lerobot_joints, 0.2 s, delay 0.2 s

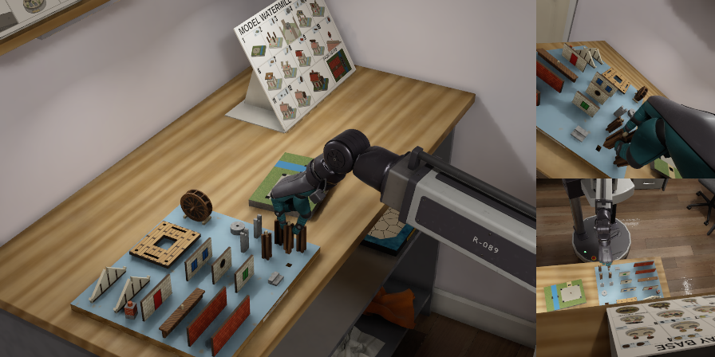R joints 24 98 25 5 -62 -8, 616 -220 964, -1 0 -100, 96 -28 -1, 0, tips 15 35 122, 16 60 122, 7 33 70, -8 29 65, -17 31 56. Torso joints 592. Base. Camera 336 1049 1954, 20 -80 -56, -97 -24 -2
{"j1.pos": 24.0, "j2.pos": 98.3, "j3.pos": 25.4, "j4.pos": 5.1, "j5.pos": -62.0, "j6.pos": -8.4, "grip.pos": 0, "thumb_x.pos": 14.9, "thumb_y.pos": 34.9, "thumb_z.pos": 122.4, "index_x.pos": 16.0, "index_y.pos": 60.1, "index_z.pos": 121.9, "middle_x.pos": 6.6, "middle_y.pos": 32.7, "middle_z.pos": 69.9, "ring_x.pos": -7.6, "ring_y.pos": 28.7, "ring_z.pos": 64.5, "little_x.pos": -16.6, "little_y.pos": 31.0, "little_z.pos": 56.3, "t1.pos": 592.2, "forward.pos": 0.0, "left.pos": 0.0, "turn_left.pos": 0.0}

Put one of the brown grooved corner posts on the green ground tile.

{"j1.pos": 26.5, "j2.pos": 102.9, "j3.pos": 46.9, "j4.pos": 6.8, "j5.pos": -66.8, "j6.pos": -11.1, "grip.pos": 0, "thumb_x.pos": 17.1, "thumb_y.pos": 54.9, "thumb_z.pos": 114.7, "index_x.pos": 18.0, "index_y.pos": 45.0, "index_z.pos": 117.8, "middle_x.pos": 6.6, "middle_y.pos": 32.8, "middle_z.pos": 69.8, "ring_x.pos": -7.9, "ring_y.pos": 29.1, "ring_z.pos": 63.5, "little_x.pos": -16.8, "little_y.pos": 31.3, "little_z.pos": 57.2, "t1.pos": 592.1, "forward.pos": -0.1, "left.pos": -0.2, "turn_left.pos": 0.0}
